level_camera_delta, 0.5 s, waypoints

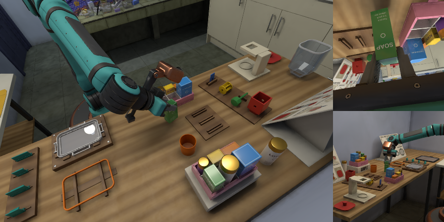R -33 446 413, 53 72 45, -65 0 76, 31. Camera 1361, -7 76 65, 100 10 0

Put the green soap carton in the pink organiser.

R500484505500506500497
